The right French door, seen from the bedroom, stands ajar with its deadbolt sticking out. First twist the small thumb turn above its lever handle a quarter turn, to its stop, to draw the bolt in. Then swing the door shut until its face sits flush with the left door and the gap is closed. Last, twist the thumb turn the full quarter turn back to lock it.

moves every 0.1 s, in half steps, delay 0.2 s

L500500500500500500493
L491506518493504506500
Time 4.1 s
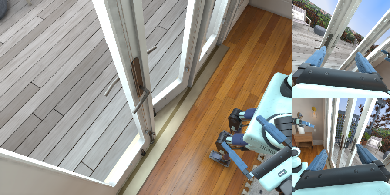C562 R612617424413507451452465580094e698606387 L549627291448507585579466551094e639604284

L479514545486508516489
L466524575476512525500
L457530593469514531491
L453534602468514535500
L453536609466512539490
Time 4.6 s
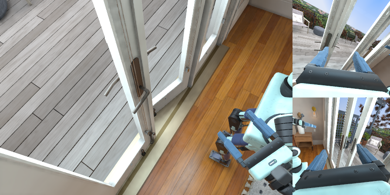C562 R612617424413507451452465580094e698606387 L545630300451511587584480550069e637604283

L453538610468510541500
L452538612468508541491
L451538614469506544500
L451538614469504544491
L453538615469500544500
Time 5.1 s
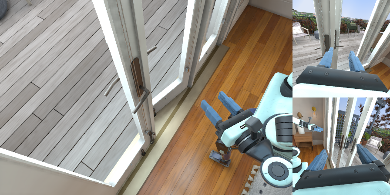C562 R612617424413507451452465580094e698606387 L535637322454517587589515544050e632603281

L452538612471498545500
L462530590476498536500e455498483
L477520557485498524500e468508467
Le482518451
Le489526438
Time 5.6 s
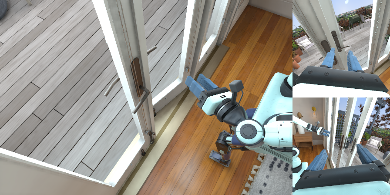C562 R612617424413507451452465580094e698606387 L526643342449519584580546538041e624603278

Le488530434
Le486532433
Le485536432
Le482538434
Le481540435
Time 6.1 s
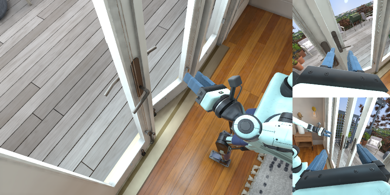C562 R612617424413507451452465580094e698606387 L526643343448519583579548538041e622607268

L500500500e480542439
Le479542443
Le476542449
Le479540454
Le479538460
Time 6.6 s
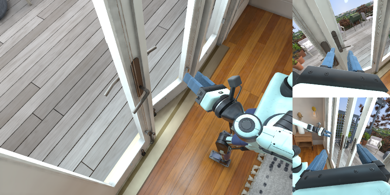C562 R612617424413507451452465580094e698606387 L526644343448519583579548538041e617616253

Le481534465
Le481530470
Le482528474
Le485524477
Le486522480
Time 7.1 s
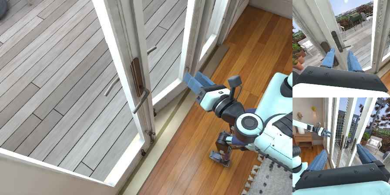C562 R612617424413507451452465580094e698606387 L526644343448519583579548538041e613623246

Le487520482
Le488518485
Le488518487
Le490518488
hold
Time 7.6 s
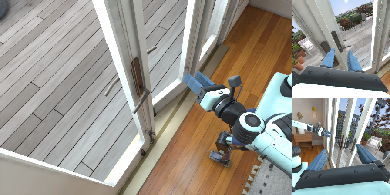C562 R612617424413507451452465580094e698606387 L526644343448519583579548538041e611627243

Le491514490
Le489514489
L492504516496498505493
L476516547489496519500
L462526580480494531500
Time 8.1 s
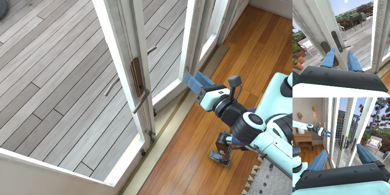C562 R612617424413507451452465580094e698606387 L526644343448519583579548538034e609630241

L452530600475492540500
L448532606473488543500e409424603
L446532606473486545500e421414631
L445530603473484545500
L443528602471482545500
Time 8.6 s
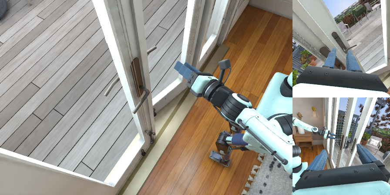C562 R612617424413507451452465580094e698606387 L516649361439518577562571533034e592618255

L440526599471480543500
L437526596471478543500
L434526591470476540500
L433524588470474540500
L429522582469472538500
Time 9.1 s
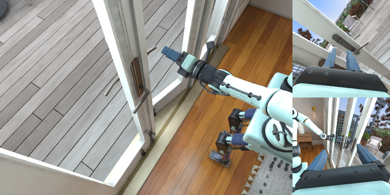C562 R612617424413507451452465580094e698606387 L505654380425512565535591523034e584604292

L426520579470472536500e497516693
L423518574468470535500
L421514569468470533500
L432512556472472528500
L455508535
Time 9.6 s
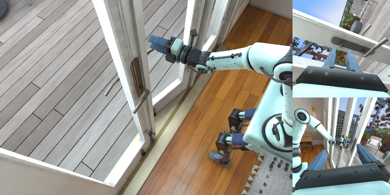C562 R612617424413507451452465580094e698606387 L491658395413505550510599509034e583605322

hold
hold
hold
hold
hold
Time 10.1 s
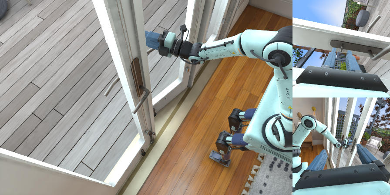C562 R612617424413507451452465580094e698606387 L484659400409500541500600500034e583611340

L470504506500502500496
L443506511500502500492
L423506516
L424506521500502500496
L439504520e471534527
L456502516
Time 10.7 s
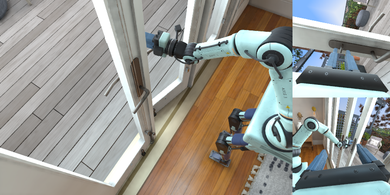C562 R612617424413507451452465580094e698606387 L476659402409500541500600500022e578616343

L473500509
hold
hold
L500500500500500500484
hold
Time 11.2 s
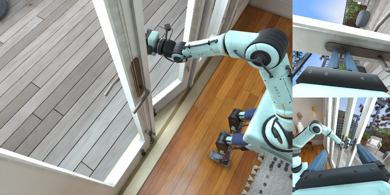C562 R612617424413507451452465580094e698606387 L469660405409500542500600500022e575619346

hold
hold
L500500500505500498497
L500500500531500486504
L500500500564500471500
L500500500597500457500
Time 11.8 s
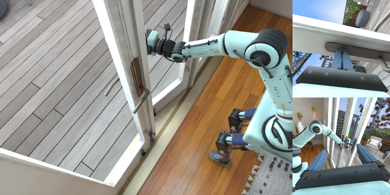C562 R612617424413507451452465580094e698606387 L469660405409501542502600503008e575619346

L500500500619498448500e466500460
L500500500632498443500
L499498502637498442490
L499498502632498444494
L500496500624498448500e473508471
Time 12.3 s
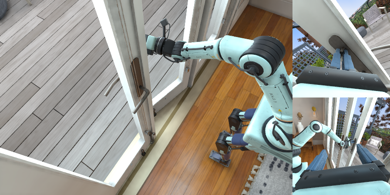C562 R612617424413507451452465580094e698606387 L469660405409502542530572562013e570618339

L500496500601498459500
L500494500575498470500
L501494498547498483500
hold
hold
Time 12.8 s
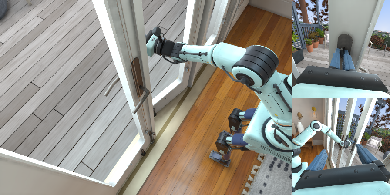C562 R612617424413507451452465580094e698606387 L469660405410501543543501590014e564620332

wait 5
L501492498
L501490498
hold
hold
L503498499500500500500
hold
hold
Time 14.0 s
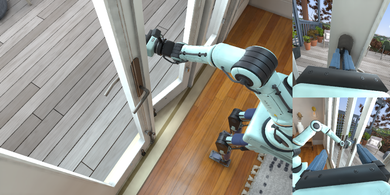C562 R612617424413507451452465580094e698606387 L469660405410501543543499590014e564620332

hold
L502498501500500500500
hold
hold
hold
hold
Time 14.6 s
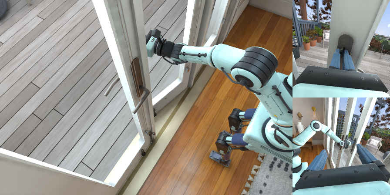C562 R612617424413507451452465580094e698606387 L469660405411501545545500589014e564620331

L502500501500500500500
hold
hold
hold
L502500501500498500510
L502500501500498500507
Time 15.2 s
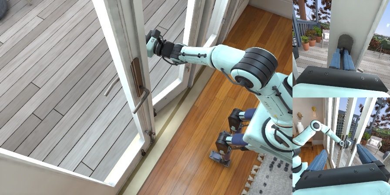C562 R612617424413507451452465580094e698606387 L469660405411501546546500589014e563620331

hold
hold
hold
hold
hold
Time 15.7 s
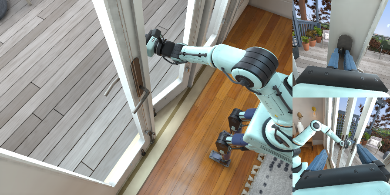C562 R612617424413507451452465580094e698606387 L469660405411501545545500589021e564620331

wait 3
L498504499
hold
hold
L499502502
hold
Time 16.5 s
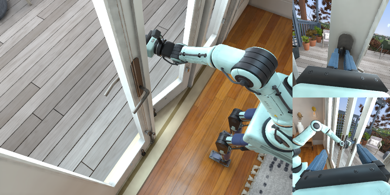C562 R612617424413507451452465580094e698606387 L469661405411501545545500589021e563620331

hold
L500500500
L502500501500500500507
L515498495490504505500
L532496488476510512514
L544500486465514519500
L548508486460516521507
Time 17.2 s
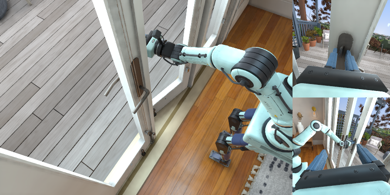C562 R612617424413507451452465580094e698606387 L471661404412501547547505588035e564619330

L547516488458516521500
L546522491456516522506
L543524495456516522500
L542528496456516522500
L539530498458518521500
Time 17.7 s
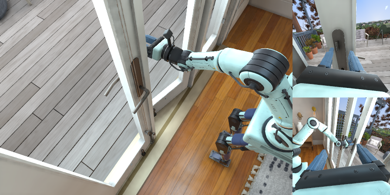C562 R612617424413507451452465580094e698606387 L479663402416503555552533578048e567615326

L537534497458518521500
L535538498457518523500
L534540500457516523500e509494503
L532542501456516522500e507496509
L527544502456516522500e507498511
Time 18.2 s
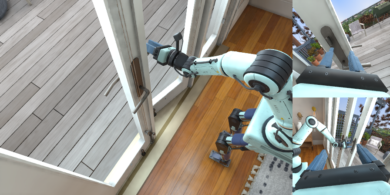C562 R612617424413507451452465580094e698606387 L487669402423508563553562558048e568613324

L523546502456518522500e502502511
L518550503458518521500
L511550504458518521500
L502552505458516521500
L492550510456516522500
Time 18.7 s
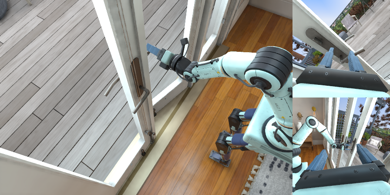C562 R612617424413507451452465580094e698606387 L492678402428516568547583530048e569613326

L484546513456516522500
L477540515456518522500
L472534517457518523500
L469530520457516523500
L468526524458516521500
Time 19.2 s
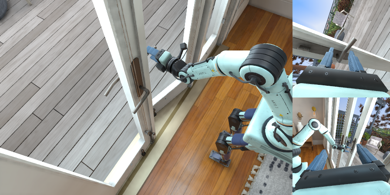C562 R612617424413507451452465580094e698606387 L489688405434527570534594495048e567617332

L469522525467512515500
L474518524e495520530
L481512516
hold
hold
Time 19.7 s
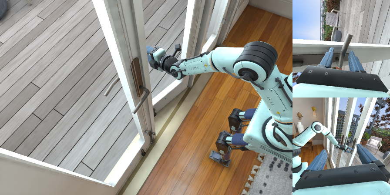C562 R612617424413507451452465580094e698606387 L483693409436535568523594474048e566621337

L499500502500500500460
L500500500500500500460
L500500500500500500470
hold
hold
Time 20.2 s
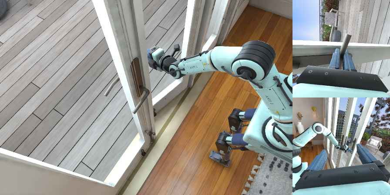C562 R612617424413507451452465580094e698606387 L483694410436536568524593473015e565622338

hold
L514494490501496503500
L529492479501492503500
L550492463501486503500
L569492451501480503500
L580492445499478502500
L582492447499478502500e565458498
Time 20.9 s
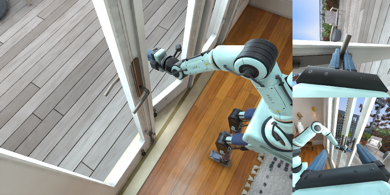C562 R611617425413507451452465580094e698606388 L487694406433535565525594475015e570618338

L572492456499482502500e556466498
L557492466501486503500e548474498
L546492474501488503500
L537492480501492503500
L532492482501492503500
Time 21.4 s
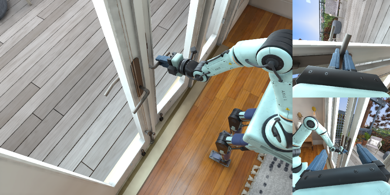C562 R612617424413507451452465580094e698606388 L501694397425536555528593478015e580612338

L530492483501494503500
L527492484501494503500
L532492484
L533492485
L533492485499498502500
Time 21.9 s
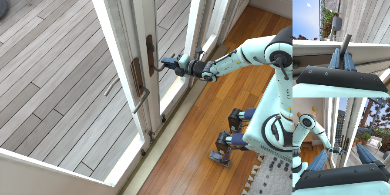C562 R611617425413507451452465580094e698606387 L506694395421536551529593480015e584610338

hold
hold
hold
hold
hold
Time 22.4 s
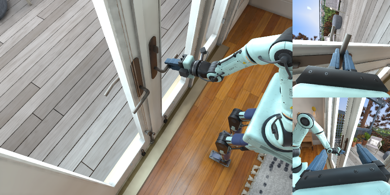C562 R611617425413507451452465580094e698606387 L510694393420536549530593480015e587609338

L503498499500500500500
hold
hold
hold
L500500500
